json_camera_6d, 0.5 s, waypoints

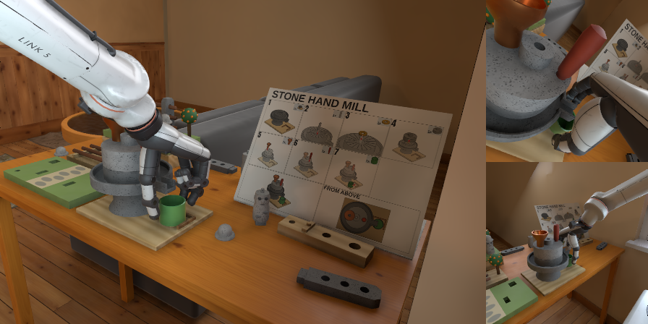R -149 84 765, -5 94 34, 60 -24 76, 71, tips 21 20 177, 34 112 178, 9 113 178, -14 57 92, -30 55 84. Camera 414, 5 -93 -35
{"arm": {"position": [-0.149, 0.084, 0.765], "rotation": [-0.798, -0.246, 0.551, 0.601, -0.241, 0.762], "gripper": 0.071, "thumb": [0.021, 0.020, 0.177], "index": [0.034, 0.112, 0.178], "middle": [0.009, 0.113, 0.178], "ring": [-0.014, 0.057, 0.092], "little": [-0.030, 0.055, 0.084]}}

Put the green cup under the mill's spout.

{"arm": {"position": [-0.148, 0.053, 0.754], "rotation": [-0.798, -0.246, 0.551, 0.601, -0.241, 0.762], "gripper": 0.071, "thumb": [0.021, 0.020, 0.177], "index": [0.034, 0.112, 0.178], "middle": [0.009, 0.113, 0.178], "ring": [-0.014, 0.057, 0.093], "little": [-0.030, 0.055, 0.084]}}
